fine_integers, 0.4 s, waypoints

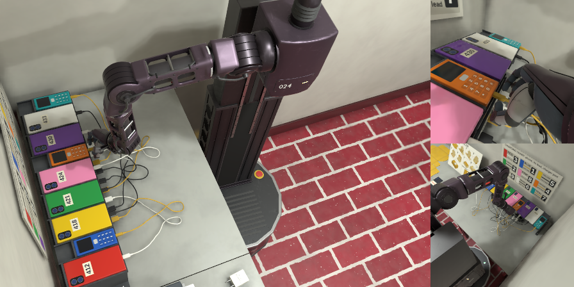R -18 -574 95, 3 -45 -89, -99 -12 2, 13, tips 14 21 90, 15 57 91, 6 37 57, -9 35 49, -18 34 45. Base. Camera 807 -600 1450, -47 27 -84, 31 94 12
-1768,-57408,9517,20793,-18435,4744,1315,1396,2104,9023,1488,5675,9104,562,3683,5665,-876,3477,4949,-1850,3381,4495,0,0,0

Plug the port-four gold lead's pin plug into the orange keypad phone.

-2088,-53613,11517,20788,-18450,4737,1235,1394,2168,9022,1476,5802,9091,562,3681,6154,-872,3409,5423,-1760,3284,4788,14,-72,-1
